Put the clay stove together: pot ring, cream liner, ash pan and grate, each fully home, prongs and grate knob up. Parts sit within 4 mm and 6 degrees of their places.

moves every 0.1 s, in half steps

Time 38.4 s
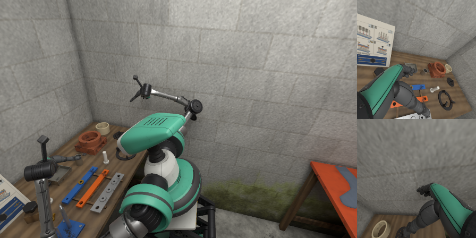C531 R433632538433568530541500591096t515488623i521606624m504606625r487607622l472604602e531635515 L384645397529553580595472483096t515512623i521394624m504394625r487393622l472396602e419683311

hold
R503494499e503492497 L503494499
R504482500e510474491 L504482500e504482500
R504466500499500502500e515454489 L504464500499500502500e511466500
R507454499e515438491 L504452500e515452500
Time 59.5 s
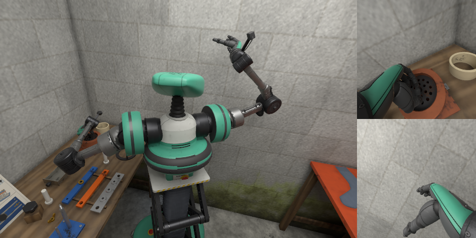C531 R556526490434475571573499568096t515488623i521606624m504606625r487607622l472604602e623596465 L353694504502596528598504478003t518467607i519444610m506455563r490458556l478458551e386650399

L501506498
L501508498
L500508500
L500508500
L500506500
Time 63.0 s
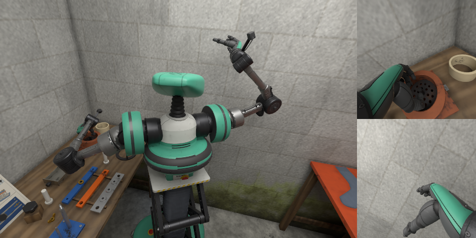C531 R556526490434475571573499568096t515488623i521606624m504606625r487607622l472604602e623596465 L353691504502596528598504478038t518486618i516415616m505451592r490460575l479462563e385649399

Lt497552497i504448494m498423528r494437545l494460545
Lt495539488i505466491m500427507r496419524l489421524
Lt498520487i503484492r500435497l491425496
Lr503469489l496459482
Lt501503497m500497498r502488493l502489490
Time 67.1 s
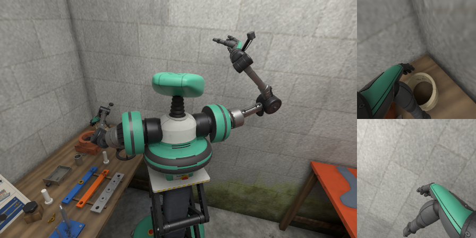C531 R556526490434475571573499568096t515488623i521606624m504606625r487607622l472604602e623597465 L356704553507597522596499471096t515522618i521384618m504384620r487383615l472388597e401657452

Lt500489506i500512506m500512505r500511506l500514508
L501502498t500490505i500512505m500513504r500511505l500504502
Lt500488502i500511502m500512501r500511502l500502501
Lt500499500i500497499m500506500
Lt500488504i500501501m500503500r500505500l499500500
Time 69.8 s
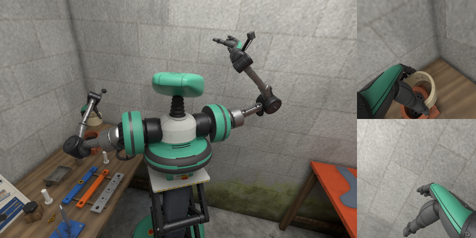C531 R556526490434475571573499568096t515488623i521606624m504606625r487607622l472604602e623597465 L360662517508597523594500465096t515509624i522394624m504397626r487403621l473403606e384649421

L474536411500504500500
L472556430
L474564448498504499500
L484562472
L492548488
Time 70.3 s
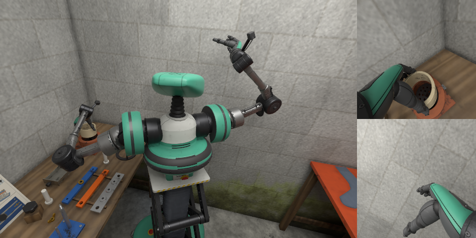C531 R556526490434475571573499568096t515488623i521606624m504606625r487607622l472604602e623597465 L354675504509597522593500462096t515509624i522394624m504397626r487403621l473403606e384647401

L501526498t502464503i498522504r500502501
hold
Li498521504r500504501
hold
L500498500
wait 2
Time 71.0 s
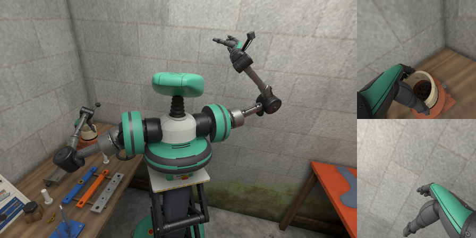C531 R556526490434475571573499568096t515488623i521606624m504606625r487607622l472604602e623596465 L354679504509597522593500463096t516508624i521395624m504397626r487403622l473403606e385649400

Lt499465503m501515500r501504500
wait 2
L500500500
L499504502497500501500
L499506502
L499506502497500501500
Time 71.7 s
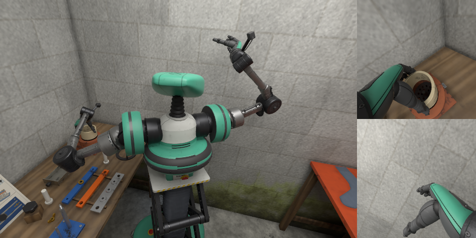C531 R556526490434475571573499568096t515488623i521606624m504606625r487607622l472604602e623596465 L354680504508598521593500462096t515508624i521395624m504398625r487403622l473403606e385649401

L500508500
L500508500
L501508498
L501510498t498465503
L500510500
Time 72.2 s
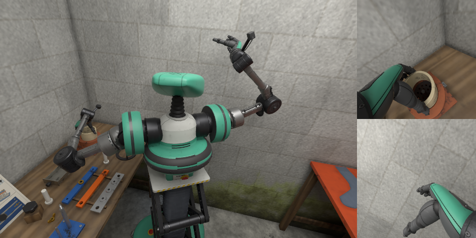C531 R556526490434475571573499568096t515488623i521606624m504606625r487607622l472604602e623596465 L354683504508598520593500462096t515508624i521395624m504398625r487403622l473403606e385649401

L500510500
L500508500
L501508498
L501508498
L500508500
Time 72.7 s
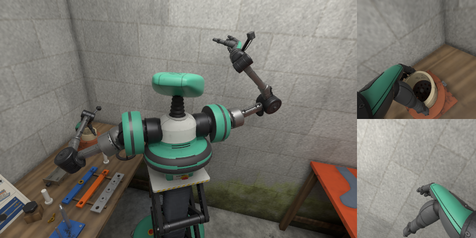C531 R556526490434475571573499568096t515488623i521606624m504606625r487607622l472604602e623596465 L354686504508598520593500462096t514508624i521395624m504397625r487403622l473403606e386651401

L500508500
L500508500
L501508498
L502508501
L502508501
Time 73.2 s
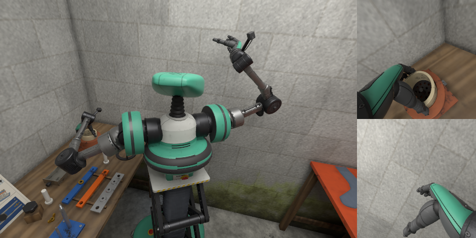C531 R556526490434475571573499568096t515488623i521606624m504606625r487607622l472604602e623596465 L354688504508598520593500462096t514508624i521395624m504397625r487403622l473403606e386652401

L500508500t500466503
L501506498
hold
L500498500
hold
hold
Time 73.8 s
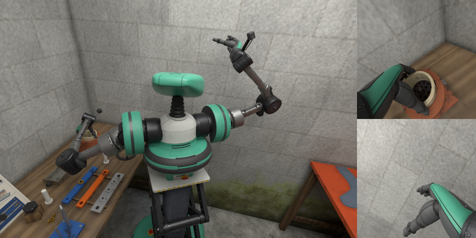C531 R556526490434475571573499568096t515488623i521606624m504606625r487607622l472604602e623596465 L354690504508598520593500462096t514509624i521395624m504398625r487403622l473403606e386652400

hold
L500500500t500483503i500510503m500507501r500502500l500499500
Lt500501500i500501500m500501500r500500501l500499500
Li500499499m500499500r500499500
Lt500501500i500499499m500498500r500498500l500499499
Li500498499m500498500r500497500l500497499
L501498498t500501500i500497499m500497500r500497500l500496498
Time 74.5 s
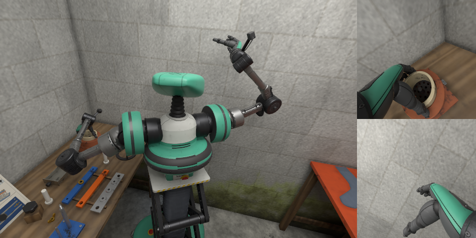C531 R556526490434475571573499568096t515488623i521606624m504606625r487607622l472604602e623596465 L354690504508598520593500462096t514512623i521394623m504395626r487401622l473403606e386652401

L500482500t501507496i500493496m500493497r500489498l500494497
L500464500t501508496i500494497m500493497r500488496l500492495
L500450500t501504497i500497498
L503452499i500500501
L500466500t500499500l499496497
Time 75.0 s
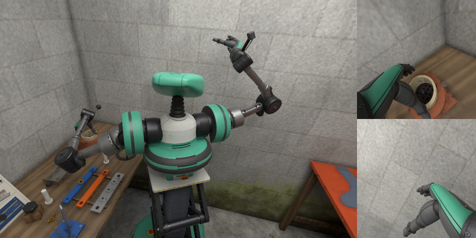C531 R556526490434475571573499568096t515488623i521606624m504606625r487607622l472604602e623596465 L354682504508598520593500463096t515519620i521387620m504388623r487388618l473396602e385650401

L500486500i500501500
Li500501500
hold
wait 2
Lt500500501m500501500
Lt500498502i498502501m500517500r500508502l499497498
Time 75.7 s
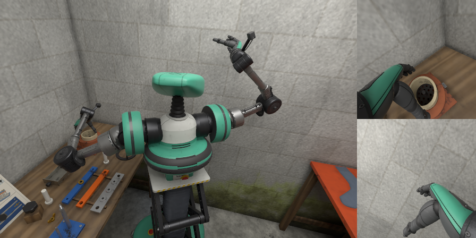C531 R556526490434475571573499568096t515488623i521606624m504606625r487607622l472604602e623597465 L354680504508598520593500462096t515519619i521388621m504388623r487388618l473395602e385649401

Lt500496502i496504502m501547489r501540499l501518506
Lt500495503i495505503m502560467r502567474l504552498
Lt500495502m502546455r502556453l507564471
Li498503501r502528453l504541454
Lm501505485r501506477l501513464
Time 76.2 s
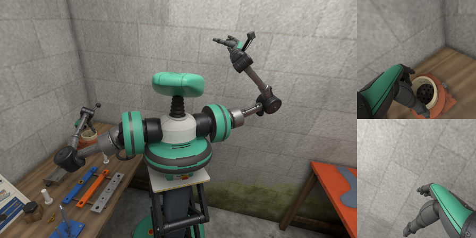C531 R556526490434475571573499568096t515488623i521606624m504606625r487607622l472604602e623596465 L354680504508598520593500463072t515512623i516395624m506456578r490460572l478462569e385649401

Lm500501495l500501486
Lr500500498l501500498
L507502494505504498500t500491501i500505501r500499496l501499497
L521504485517512496500t500486501i500511501m500500499
L526504469526516494500t500485501i500512501r500500498
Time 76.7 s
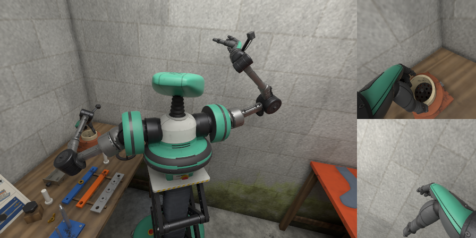C531 R556526490434475571573499568096t515488623i521606624m504606625r487607622l472604602e623596465 L356681503510596524591501459059t515503624i515402626m506457575r490459567l479461560e386651398

L516498457532518491500t500487500i500509499
L509494452532518490500t500493500i499509499
L515496454531520489500t501495500i500502500e564544440
L528500459529520488500t501484499i501513500m500500498r500500498l500500498e563536446
L540504467529522488500t500498500i500503500m501500500r501500500l500501500e562532454
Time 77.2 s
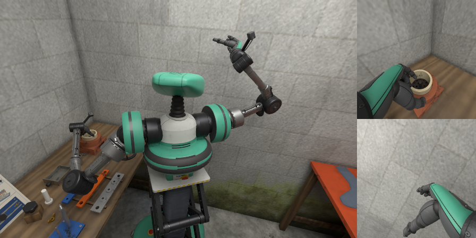C531 R556526490434475571573499568096t515488623i521606624m504606625r487607622l472604602e623596465 L362680492526584548583506444031t516484624i516419626m506457573r490460565l479461559e402663381

L551506471529524486500t500490499i500513499m500500499r500500499l500500499
L558510474527526487500t499507500i499497500m500500501r500500501l500500501
L568514476524528488500i500496500
L582518480521530491500
L595522480517532496500
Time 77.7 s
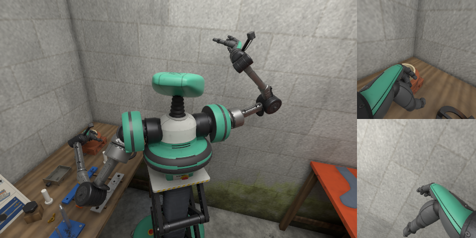C531 R556526490434475571573499568096t515488623i521606624m504606625r487607622l472604602e623596465 L380683486546570555568513428037t515489624i515417625m506457574r490460566l478461560e417669372

L603524482512532503500
L608528484508532508500
L609530487504530510500
L609534488502526512500
L606540490503524510500
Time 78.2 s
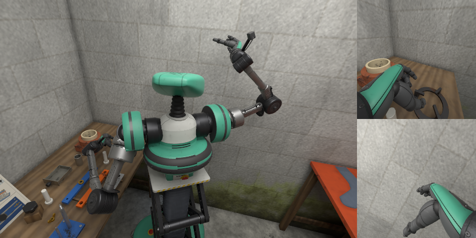C531 R556526490434475571573499568096t515488623i521606624m504606625r487607622l472604602e623596465 L408690481553571547547522414038t514490624i515417625m506457574r490460566l478461560e431671365

L594544491504522506500
L577550493505520504500
L549550496504516500500
L520548498503512497500
L504534500
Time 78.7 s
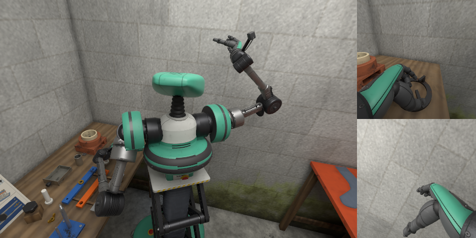C531 R556526490434475571573499568096t515488623i521606624m504606625r487607622l472604602e623596465 L422702480558570542535526410038t514490624i515417625m506457574r490460566l478461560e439671363

L500518500
L500504500500502500500
hold
hold
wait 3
L498516499
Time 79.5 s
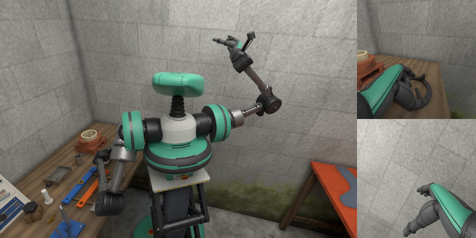C531 R556526490434475571573499568096t515488623i521606624m504606625r487607622l472604602e623596465 L422704480559570541533526409038t514490624i515417625m506457574r490460566l478461560e439672364

L499534497
L499540497
L500534500t501496500i500503500
L500520500t501491500i500509500
L500508500t500487500i500512500
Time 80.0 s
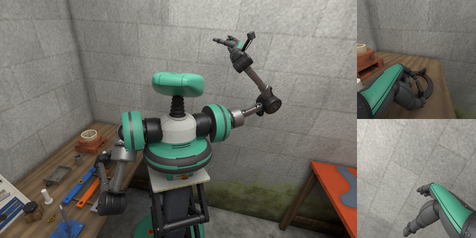C531 R556526490434475571573499568096t515488623i521606624m504606625r487607622l472604602e623596465 L421712479559570541533526409033t515486624i515420625m506457574r490460566l478461560e440674366

L500502500t500489500i500512500
Lt500501500i500508500
Lt500495499i501507499m500500499r500500499l501500499
Lt501482496i502517495m500500497r500500497l501500497
Lt501474494i503522493
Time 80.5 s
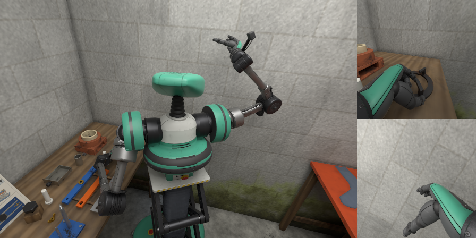C531 R556526490434475571573499568096t515488623i521606624m504606625r487607622l472604602e623596465 L421712479559570541533526409025t516483624i515429625m506457573r490460565l479461558e440674366

Lm500500497r500500497l501500497
Lt501473493i503524492m500500497r500500497l501500498
Lt502472493i504525492m500500497r500500497l500500498
Lt501472493m500500497r500500497l500500498
Lm500500497r500500497l500500498
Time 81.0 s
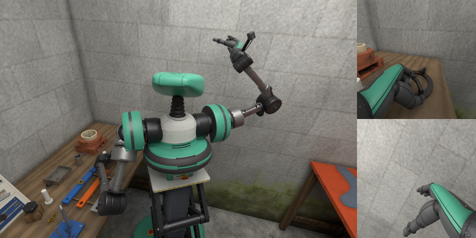C531 R556526490434475571573499568096t515488623i521606624m504606625r487607622l472604602e623596465 L421712479559570541533525409024t516481624i516429625m506457568r490460561l479461555e440674366

hold
Lm500500497r500499498l500499498
hold
hold
L502498501m500499498r499499499l500499499
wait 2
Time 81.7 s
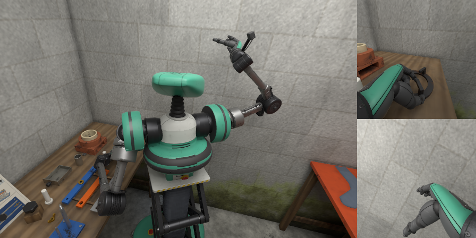C531 R556526490434475571573499568096t515488623i521606624m504606625r487607622l472604602e623596465 L421712479559570541533525409024t516481624i516429625m506456563r490459557l478459551e440674366

L502476501m500499500r500498499l500499499
L499452502
L493424506
L481404505
L463402511503502499500
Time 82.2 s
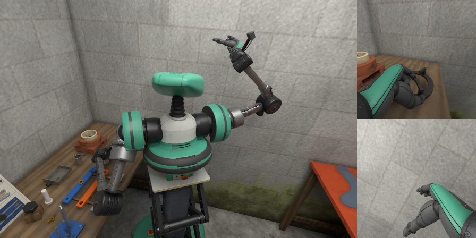C531 R556526490434475571573499568096t515488623i521606624m504606625r487607622l472604602e623596465 L421702480559570540533525409025t516481624i516429625m506455563r490457556l478458550e436671364

L443412518
L424428521e428498529
L414438521e428496533
L407448520504502502500e430494538
L405454520
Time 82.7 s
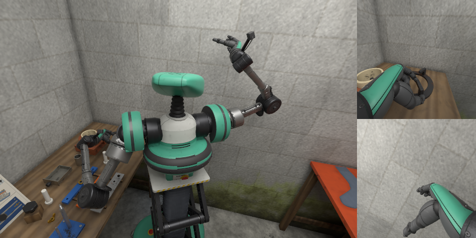C531 R556526490434475571573499568096t515488623i521606624m504606625r487607622l472604602e623596465 L401682485560570540532525409025t516481624i516429625m506455563r490457556l478458550e419670371

L402462518
L400466517502500501500
L398470516
L397474514502502501500
L396480511
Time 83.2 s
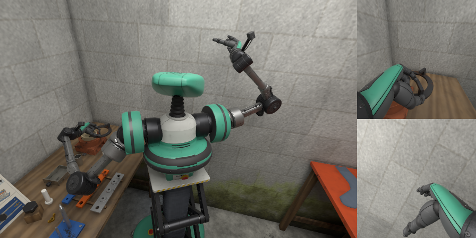C531 R556526490434475571573499568096t515488623i521606624m504606625r487607622l472604602e623596465 L376674490561569539531525408025t516481624i516429625m506455563r490457556l478458550e402666384

L399486510
L414496510e457472543
L434508508501500503500e468478535
L462520502e485492522
L485526500e500504511
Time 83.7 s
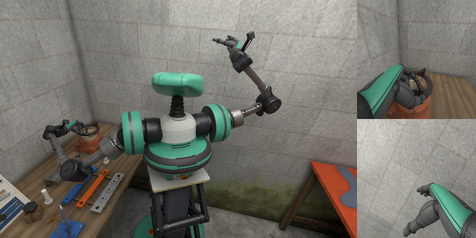C531 R556526490434475571573499568096t515488623i521606624m504606625r487607622l472604602e623596465 L356675492561569539530525408025t516481624i516429625m506455563r490457556l478458550e393660394

L498518499504500502500e505508504
hold
L503496499
hold
hold
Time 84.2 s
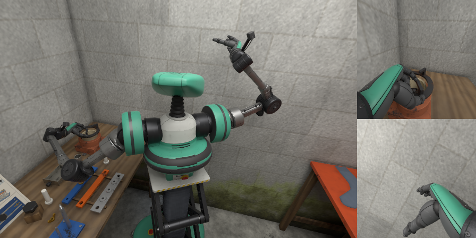C531 R556526490434475571573499568096t515488623i521606624m504606625r487607622l472604602e623596465 L356678492561569539530526408025t516481624i516429625m506455563r490457556l478458550e393661395

hold
hold
L501498498504500502500
L501502498
L501506498504500500500
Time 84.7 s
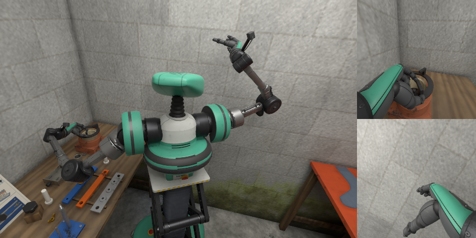C531 R556526490434475571573499568096t515488623i521606624m504606625r487607622l472604602e623596465 L356679492560569540530527408025t516481624i516429625m506455563r490457556l478458550e393661395

L501508498
L501508498504498500500
L501506498
L501506498
L502508501
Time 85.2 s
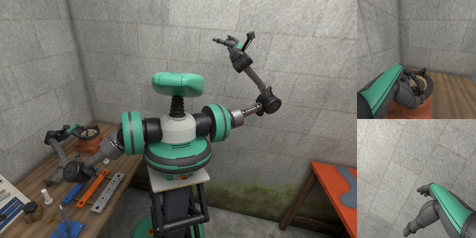C531 R556526490434475571573499568096t515488623i521606624m504606625r487607622l472604602e623596465 L356681492560568541530528409025t516481624i516429625m506455563r490457556l478458550e395663395

L500508500
L500508500
L501506498
L501508498
L501506498
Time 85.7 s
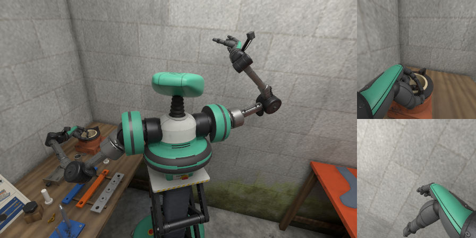C531 R556526490434475571573499568096t515488623i521606624m504606625r487607622l472604602e623596465 L356684492560568541531528409025t516481624i516429625m506455563r490457556l478458550e395664395

L501508498
L500506500
L500508500t502472492
L500504500
hold
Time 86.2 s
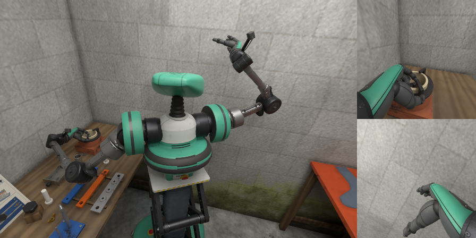C531 R556526490434475571573499568096t515488623i521606624m504606625r487607622l472604602e623596465 L356687492560568541530528409025t517481624i516429625m506455563r490457556l478458550e396665396

L501496498
hold
hold
hold
L502500501500500500500t500486498i501514497
Lt499500500i500501500
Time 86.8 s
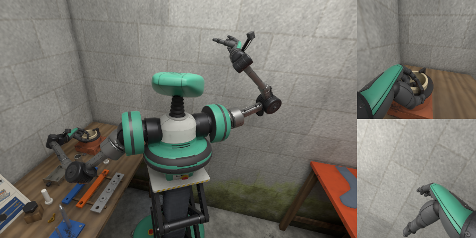C531 R556526490434475571573499568096t515488623i521606624m504606625r487607622l472604602e623596465 L356688492560568541530527409025t517481624i516428625m506455563r490457556l478458550e396665396

Lt500501500i500499500
Lt501501500i501498500
Lt501501500i501498500
L501498498t500502500i500498500
L501480498t499504500i499495500m500501504r500501504l500501503
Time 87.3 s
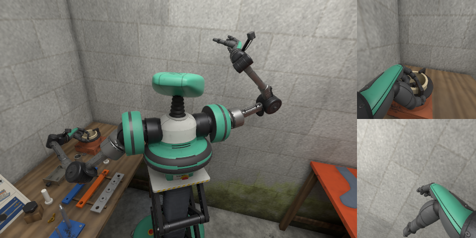C531 R556526490434475571573499568096t515488623i521606624m504606625r487607622l472604602e623596465 L356687492560568541531528409030t517484624i516425626m506455563r490457556l478458550e396665396

L498458499t499502500m500502507
L495434502497492497500t498501500m500502507r500502507l501502506
L488420504496484494500t499499500m500500506l500501503e485472479
L465420512495478491500t499499500m500500505r500499503l501502503e476462490
L443428518496476490500r500500502l501501503
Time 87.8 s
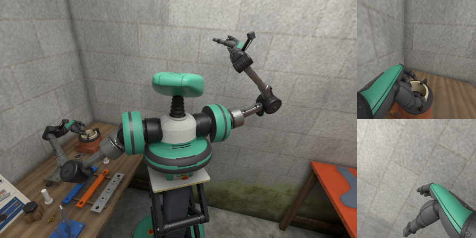C531 R556526490434475571573499568096t515488623i521606624m504606625r487607622l472604602e623597465 L353672493559567545540524412032t515486624i515421626m506457572r490459563l478461556e392659393

L440442521496478490500r500500502
L452460517497482492500
L472476510r500501501l500500501
L490490503501496498500
hold
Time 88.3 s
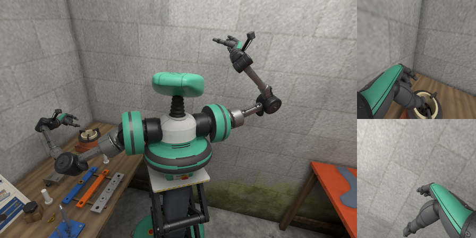C531 R556526490434475571573499568096t515488623i521606624m504606625r487607622l472604602e623597465 L343662497557565551552520417032t515486624i515421626m506457574r490460566l479461559e388653397

hold
hold
hold
L500502500
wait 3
Lt500501500i500498500m500500501
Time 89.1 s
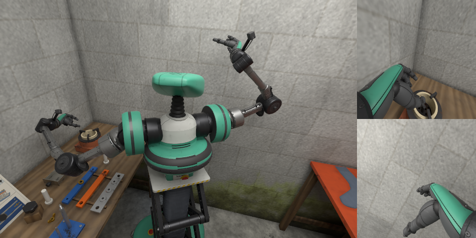C531 R556526490434475571573499568096t515488623i521606624m504606625r487607622l472604602e623596465 L343663497557565551552520417032t515486624i515421626m506457574r490460566l479461559e388653396

Lt500506501i501492501m499499512r500501505l500500501
Lt500516501i503486501m498489532r499498527l501502514
Lt500522499i505479499m498460546r497473550l499490538
Lt500519498i505482498m499441536r497439547l494458546
Lm500450516r499441525l492436526
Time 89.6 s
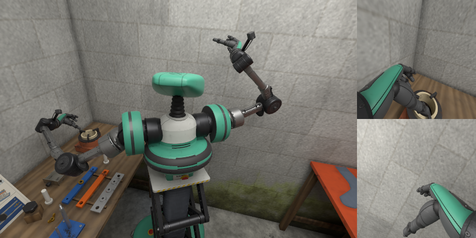C531 R556526490434475571573499568096t515488623i521606624m504606625r487607622l472604602e623596465 L343663497557565551552520417093t515510624i521396625m504409626r487419623l475436607e388653396

Lm500477501r500467505
Lm500492499r500486498l500478495
Li500498499r500492499l501493497
Ll500496498
Ll499496498 B497496505
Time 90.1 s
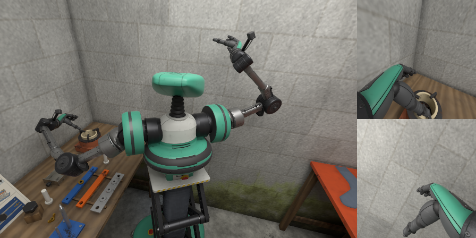C531 R556526490434475571573499568096t515488623i521606624m504606625r487607622l472604602e623596465 L343663497557565551552520417096t515512623i521398625m504394625r488393622l472397603e388653396

B492488516
L503498499 B485478529
B480470540
B476465546
B476464548
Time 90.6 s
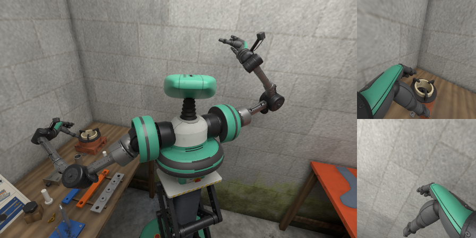C531 R563526491426475562565499576096t515488623i521606624m504606625r487607622l472604602e631596473 L351662472550565557562520424096t515512623i521398625m504394625r488393622l472396602e404653380

B477467544
B481473537
B487482526
B494491513
hold
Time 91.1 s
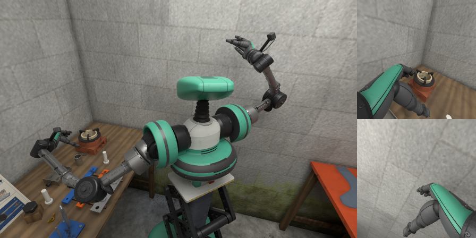C531 R569526492420475555557499582096t515488623i521606624m504606625r487607622l472604602e638597483 L358662453544565562569520430096t515512623i521398625m504394625r488393622l472396602e423653365

hold
hold
hold
hold
hold
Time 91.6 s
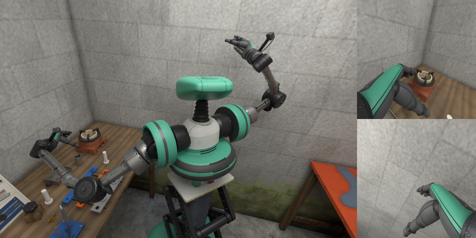C531 R568526492420475555557499582096t515488623i521606624m504606625r487607622l472604602e638596483 L358662453544565562569520430096t515512623i521398625m504394625r488393622l472396602e423653365

hold
hold
hold
hold
hold
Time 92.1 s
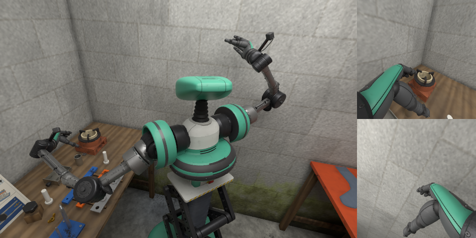C531 R568526492420475555557499582096t515488623i521606624m504606625r487607622l472604602e638596483 L358663454544565562569520430096t515512623i521398625m504394625r488393622l472396602e423653365

hold
hold
hold
L503474497496492500500
L508450492492486503500
L511452483490486503500
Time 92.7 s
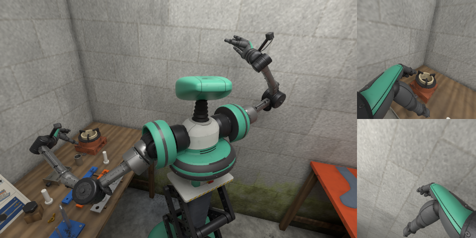C531 R567526492420475555557499582096t515488623i521606624m504606625r487607622l472604602e638596483 L358657453540568562573519434096t515512623i521398625m504394625r488393622l472396602e424652362

L515478474493488501500
L515516463492484499500
L513546453492480499500
L504572448491478496500
L494586446491476496500
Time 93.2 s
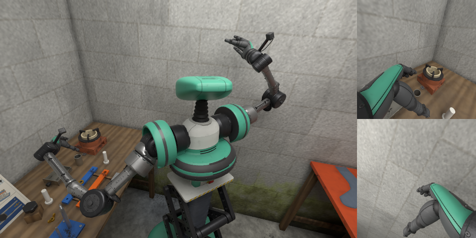C531 R568526492420475555557499582096t515488623i521606624m504606625r487607622l472604602e638597483 L360666442530572563583513446096t515512623i521398625m504394625r488393622l472396602e433657355

L480592449491474496500e539522479
L465588453491472496500
L446582463486472497500
L430574471482472497500
L419560482478472500500
